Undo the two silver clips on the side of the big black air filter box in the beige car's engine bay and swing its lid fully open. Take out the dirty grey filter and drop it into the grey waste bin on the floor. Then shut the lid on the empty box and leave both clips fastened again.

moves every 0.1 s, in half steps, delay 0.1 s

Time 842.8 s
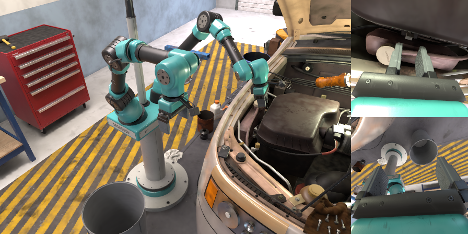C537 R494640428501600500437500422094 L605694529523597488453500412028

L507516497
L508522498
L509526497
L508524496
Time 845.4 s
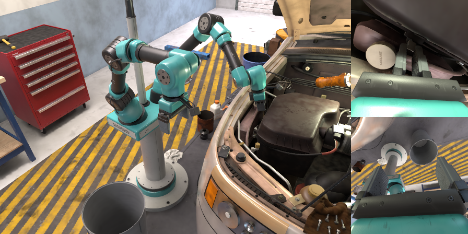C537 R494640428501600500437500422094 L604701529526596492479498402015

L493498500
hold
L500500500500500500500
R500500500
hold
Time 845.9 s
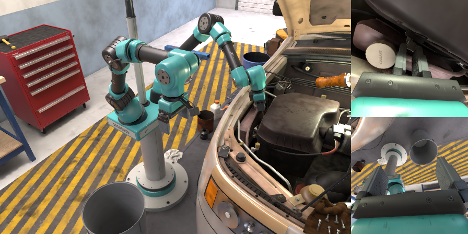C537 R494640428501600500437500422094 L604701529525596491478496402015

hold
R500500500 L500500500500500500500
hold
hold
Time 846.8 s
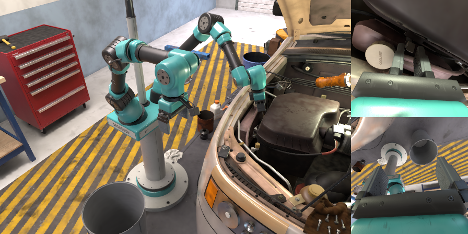C537 R494640428501600500437500422094 L604701529525596491479496402018

L493498500507498500500
R500500500 L492490497507498500500
L493480496
L494466494500502500500
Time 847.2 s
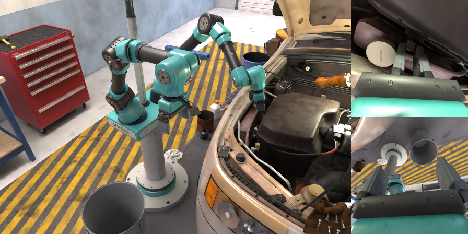C537 R494640428501600500437500422094 L603701529525597495480500402019

L494454491500504500500
L485458476500510500500
L471470457500518500510
L461484440500524500500
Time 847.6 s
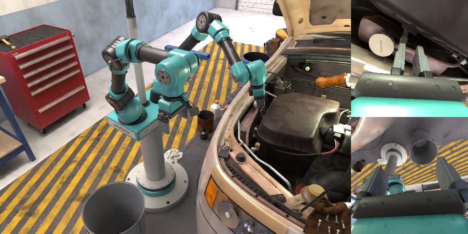C537 R494640428501600500437500422094 L601692527525597494476500403018

L456494430500526500500
L457504423500524500500
L462512424500522500500
L463514422500520500500
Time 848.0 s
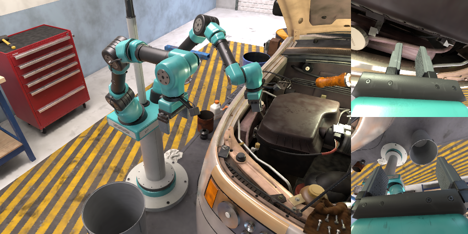C537 R494640428501600500437500422094 L592691512523597489458500409028

L463514425500518500500
L471510440498514499500
L482506459498510499500
L490504479500506500500
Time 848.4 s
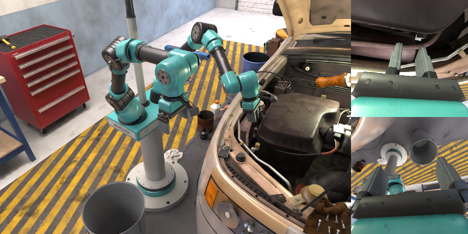C537 R494640428501600500437500422094 L584694495522597486446500416028

hold
hold
L502500501500500500497
L503506499
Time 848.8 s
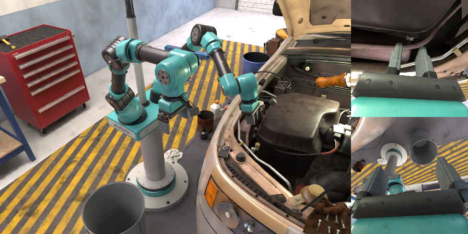C537 R494640428501600500437500422094 L583694494521597486444500417028

L505514496
L508524496
L509530494
L509526494
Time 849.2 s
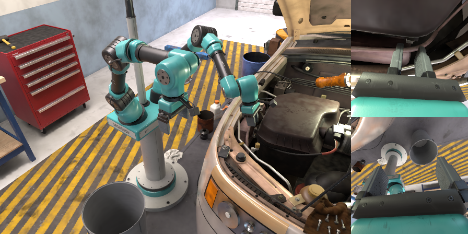C537 R494640428501600500437500422094 L584697493521597486444500417025

L505516496
L503508499
hold
hold
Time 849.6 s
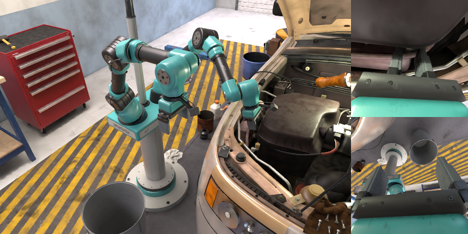C537 R494640428501600500437500422094 L585701492521597486444500417025

L498500499500500500475
hold
hold
hold
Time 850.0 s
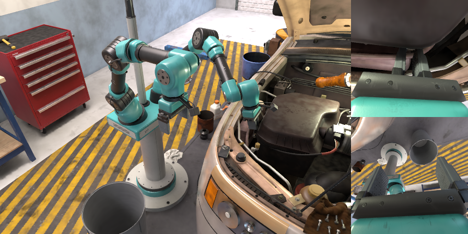C537 R494640428501600500437500422094 L585701492521597486444500417014

hold
R500500500
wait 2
L497498501
L493500503
L487500506
L481500511
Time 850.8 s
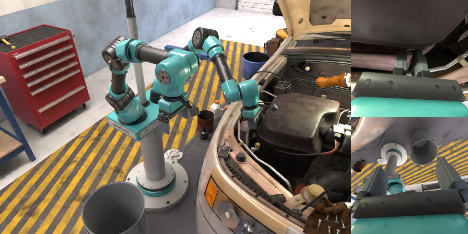C537 R494640428501600500437500422094 L585701492522596485444500417013

L476500515
L477500513
L482498509
L487498506501500503532
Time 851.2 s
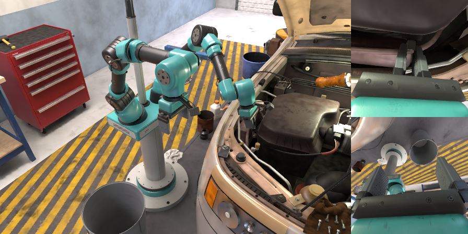C537 R494640428501600500437500422094 L582702495522596485444500417014

hold
hold
hold
hold
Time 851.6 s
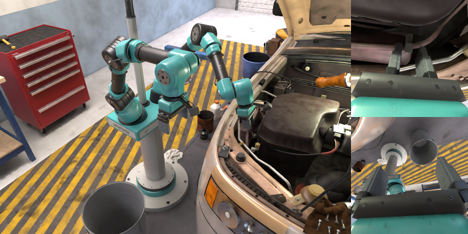C537 R494640428501600500437500422094 L580701495521597485444500417038

R500500500
hold
hold
L503500499
L505500496502500501500
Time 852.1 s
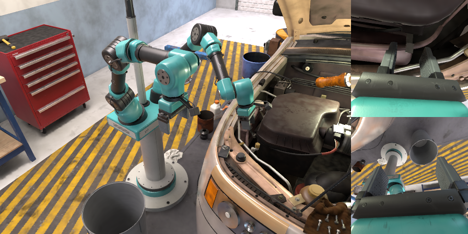C537 R494640428501600500437500422094 L580701495521597486444500417046

L510500492502498504500
L514500490504498505500
L516504491504498505500
L513508492
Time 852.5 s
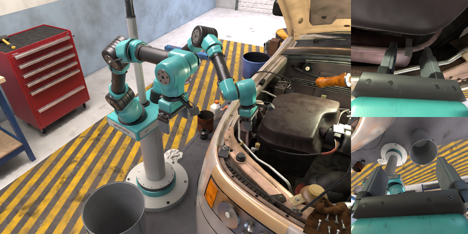C537 R494640428501600500437500422094 L583701494518598488445500416046

L508512496502500501500
L502512497
L501510498
L501508498
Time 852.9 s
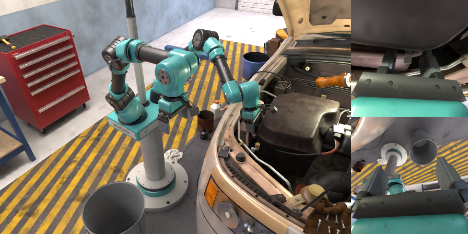C537 R494640428501600500437500422094 L584704493517598489445500416046

hold
hold
L500500500500500500460
L500500500500500500460
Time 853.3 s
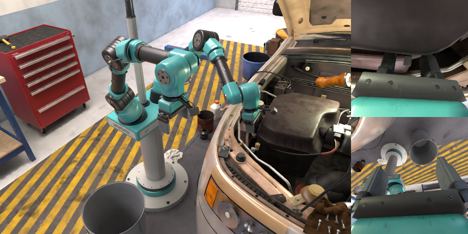C537 R494640428501600500437500422094 L584705493518598489445500416046

L500500500500500500460
L498500499500500500464
hold
R500500500
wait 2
L498494499497500501500
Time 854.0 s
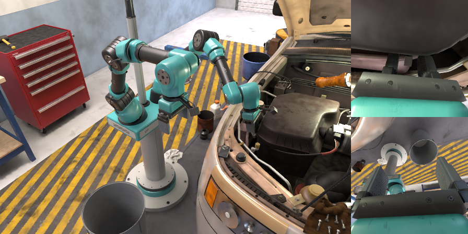C537 R494640428501600500437500422094 L584705493518598489446500416036

L498486499496500502500
L498474499492500504500
L500460500488500507500
L502432504482500512500
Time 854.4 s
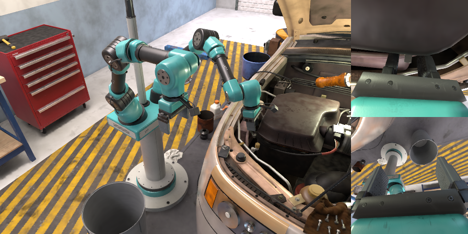C537 R494640428501600500437500422094 L584700493515598485446495416036

L506406509474500517500
L510394514472498517500
L516392520470498516500
L520392528467496514500
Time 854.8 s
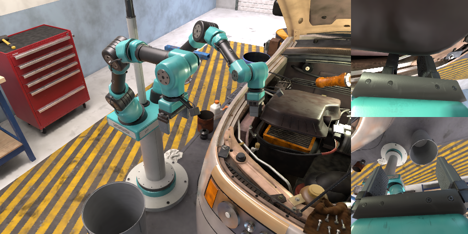C537 R494640428501600500437500422094 L586678496501593464447470420036

L524394533466494511500
L528398538468492512500
L532400543468492512500
L535406548468492512500
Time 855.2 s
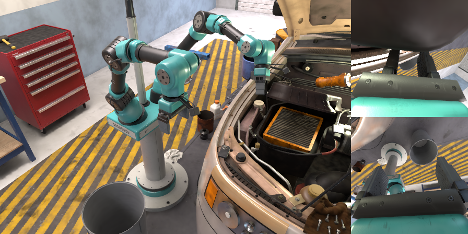C537 R494640428501600500437500422094 L592656504493581442454446430035

L539410553468490512500
L545412559466488511500
L545420562466486508500
L549426564467484509500
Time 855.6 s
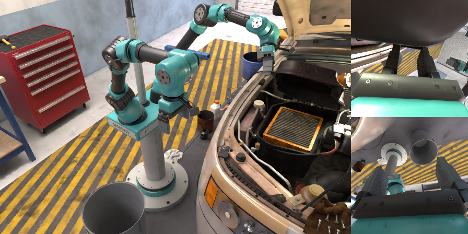C537 R494640428501600500437500422094 L599639515490565425463427442036

L553432569466484511500
L553440569467482509500
L554448567468480508500
L552456566471476507500
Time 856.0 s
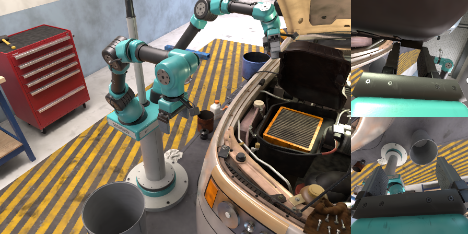C537 R494640428501600500437500422094 L611623532496540408476411462036

L552462563471474507500
L551468560474472507500
L549474557476470508500
L548478554478468507500
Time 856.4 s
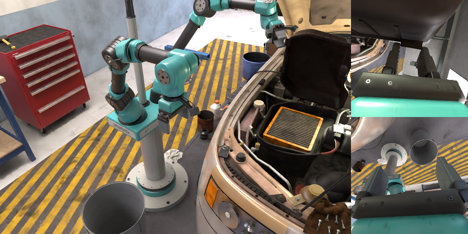C537 R494640428501600500437500422094 L622616547513520403487403478036

L545482552478468507500
L546486550480466508500
L546488550481466511500
L548492554481466511500
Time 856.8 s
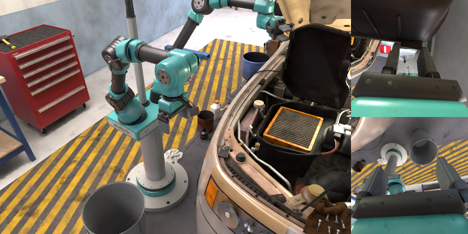C537 R494640428501600500437500422094 L631613559534507406496400492036

L550494555479466513500
L552498556481466514500
L550500555483468515500
L542502545486474514500
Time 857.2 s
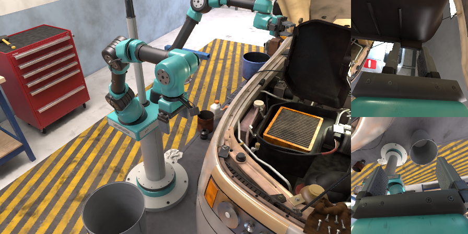C537 R494640428501600500437500422094 L641613572554497416506400507036

L532502531491482511500
L524502518494488508500
L518500509497492505500
L511500502
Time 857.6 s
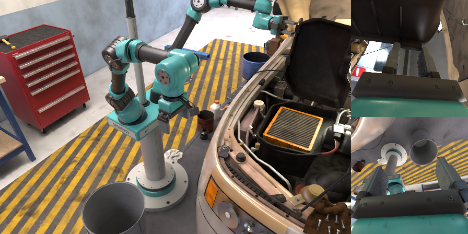C537 R494640428501600500437500422094 L645613577562496421511401513036

hold
hold
L500500500500500500500
hold
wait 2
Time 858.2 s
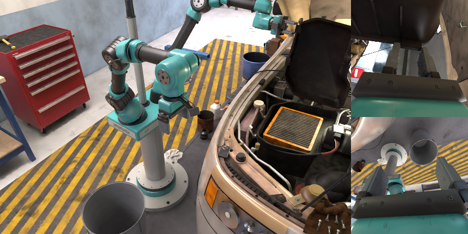C537 R494640428501600500437500422094 L645613578563496422511402513036

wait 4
L500500500500500500514
hold
hold
hold
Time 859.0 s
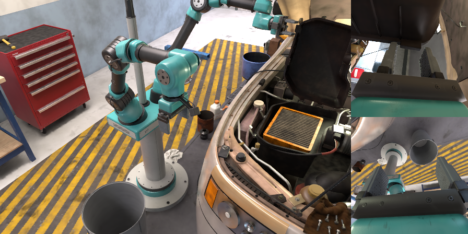C537 R494640428501600500437500422094 L645613578562496422511402514050

R500500500500500500476 L500500500500500500514
R503502502501502498500 L498500503
R511504505504502498500 L496500507500498500500
R524510511506504494500 L487502516502498501500
